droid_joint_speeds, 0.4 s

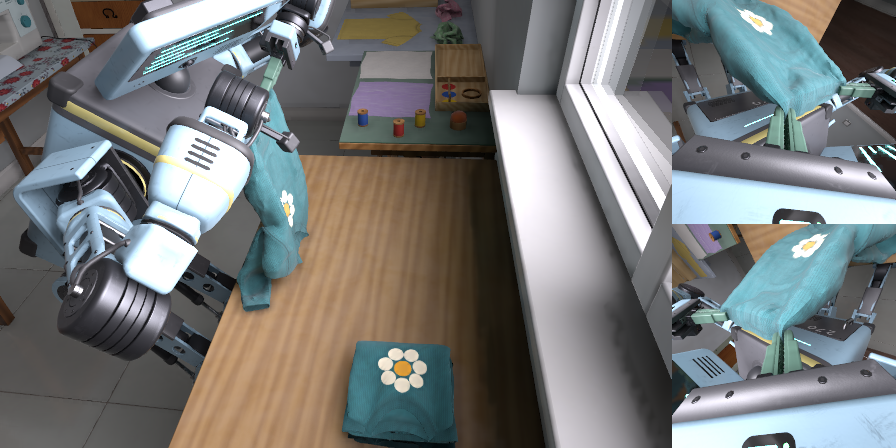R joints 137 58 -67 126 148 -73 77, 297 -115 352, -31 69 -65, -13 -71 -69, 4. L joints 132 51 -61 126 -37 71 -96, 298 81 354, -31 -69 -65, 12 -71 70, 4. Torso joints 323. Base. Camera 605 -885 798, -15 76 -63, 99 14 -6

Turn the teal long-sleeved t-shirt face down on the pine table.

[-0.07, -0.03, 0.00, 0.01, 0.20, -0.05, 0.03, 0.99, -0.03, -0.03, -0.05, 0.01, 0.21, 0.02, 0.01, 0.99, 0.002, 0.000, 0.000, 0.000]
